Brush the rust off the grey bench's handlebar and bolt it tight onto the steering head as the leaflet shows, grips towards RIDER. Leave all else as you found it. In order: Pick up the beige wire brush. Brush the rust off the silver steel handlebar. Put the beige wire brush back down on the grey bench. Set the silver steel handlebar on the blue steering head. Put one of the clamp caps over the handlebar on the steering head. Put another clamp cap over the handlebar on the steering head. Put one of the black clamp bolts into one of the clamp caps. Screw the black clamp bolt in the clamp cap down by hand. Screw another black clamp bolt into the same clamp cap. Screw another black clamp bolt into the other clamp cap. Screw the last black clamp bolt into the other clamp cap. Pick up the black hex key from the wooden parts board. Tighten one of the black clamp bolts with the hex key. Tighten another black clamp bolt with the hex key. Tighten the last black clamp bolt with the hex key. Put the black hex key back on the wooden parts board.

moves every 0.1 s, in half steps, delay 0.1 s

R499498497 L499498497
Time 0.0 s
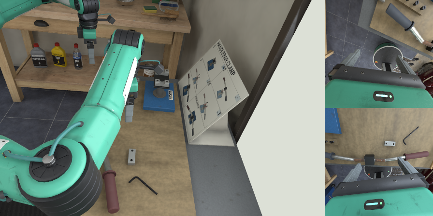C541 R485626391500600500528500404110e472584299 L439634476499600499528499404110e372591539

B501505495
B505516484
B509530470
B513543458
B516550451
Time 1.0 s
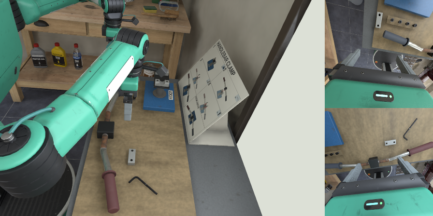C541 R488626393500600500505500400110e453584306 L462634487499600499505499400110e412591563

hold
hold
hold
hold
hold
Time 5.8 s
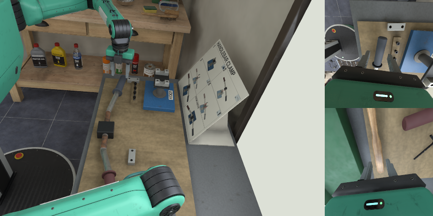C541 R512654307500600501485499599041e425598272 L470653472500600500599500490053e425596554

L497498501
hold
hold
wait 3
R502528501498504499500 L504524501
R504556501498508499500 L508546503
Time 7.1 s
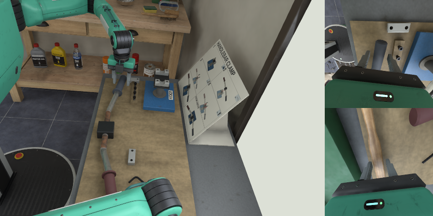C541 R513667308500600500489500599041e426603273 L471666473500600500599500490053e425602553

hold
hold
R498498499499500497460 L498498499501500498460
L498498499501500498460
R497498501500500500500 L497498501500500500460
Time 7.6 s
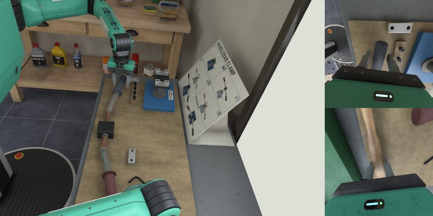C541 R513668308501600499489501599029e426603273 L471667473501600501599500490031e426603553

L497498501500500500468
hold
hold
R497464501e504482501
R495432507
R480428533
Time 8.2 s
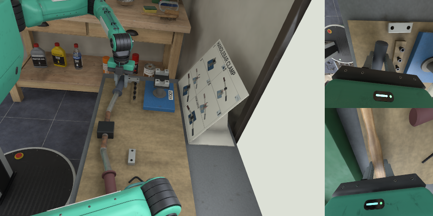C541 R513661308501600500489501599029e425600273 L471667473500600501599500490032e425603553

R461444565
R450458584500502500500
R446470594
R446478595
R445484597
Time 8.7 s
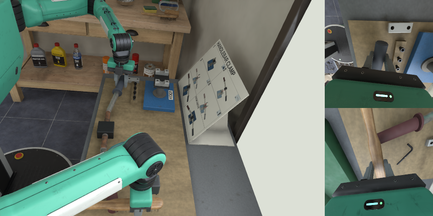C541 R501651330501600499490501599029e425597273 L471667473500600501599500490032e426603553

R443488597e523490519
R442492599
R442494599
R443496597501502503500
R443498597
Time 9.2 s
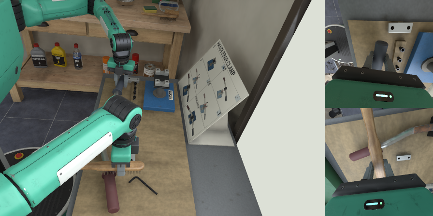C541 R486649356501600500491501600029e432595279 L471667473500600501599500490032e426603553

R443502597e542494542
R444508595 Le503496497
R444512595
R449520586
R459530568
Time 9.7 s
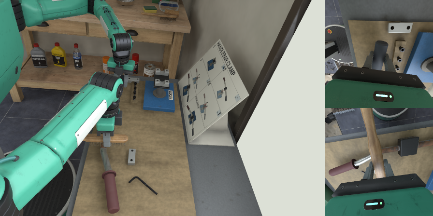C541 R471653381500600500491500600029e445595292 L471667473500600500599500490032e426602553

R475530540
R489526513
R496522499
R499520497
R500512500
